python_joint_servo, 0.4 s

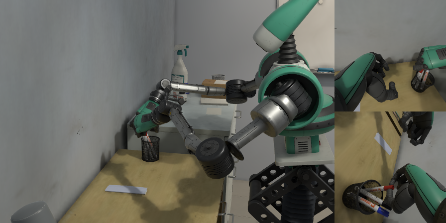R joints 56 44 -44 83 85 -65 -68, 600 -193 123, 33 -2 -94, 12 99 2, 1, tips 17 34 106, 19 56 108, 7 45 63, -10 43 56, -22 41 51. L joints 57 31 -58 105 35 -54 82, 558 -47 183, 7 -66 -75, -100 -7 -3, 18, tips 16 -23 107, 17 -70 107, 6 -43 74, -10 -40 66, -22 -39 60. Torso joints 239. Camera 162 1657 753, 17 -95 -27, -98 -18 1
right.servo_j([0.980, 0.763, -0.775, 1.444, 1.481, -1.131, -1.192])
right.gripper.move(0.001)
right.move_thumb(0.017, 0.034, 0.106)
right.move_index(0.019, 0.056, 0.108)
right.move_middle(0.007, 0.045, 0.063)
right.move_ring(-0.010, 0.043, 0.056)
right.move_little(-0.022, 0.041, 0.051)
left.servo_j([0.995, 0.548, -1.020, 1.834, 0.614, -0.950, 1.438])
left.gripper.move(0.018)
left.move_thumb(0.016, -0.023, 0.107)
left.move_index(0.017, -0.070, 0.107)
left.move_middle(0.006, -0.043, 0.074)
left.move_ring(-0.010, -0.040, 0.066)
left.move_little(-0.022, -0.039, 0.060)
torso.move(0.239)

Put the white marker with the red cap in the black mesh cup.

right.servo_j([0.977, 0.764, -0.776, 1.444, 1.481, -1.130, -1.194])
right.gripper.move(0.003)
right.move_thumb(0.017, 0.033, 0.106)
right.move_index(0.019, 0.057, 0.108)
right.move_ring(-0.010, 0.043, 0.055)
right.move_little(-0.021, 0.041, 0.052)
left.servo_j([0.996, 0.547, -1.020, 1.833, 0.614, -0.950, 1.437])
left.move_thumb(0.016, -0.024, 0.106)
left.move_middle(0.006, -0.043, 0.073)
left.move_ring(-0.010, -0.039, 0.067)
left.move_little(-0.021, -0.039, 0.060)
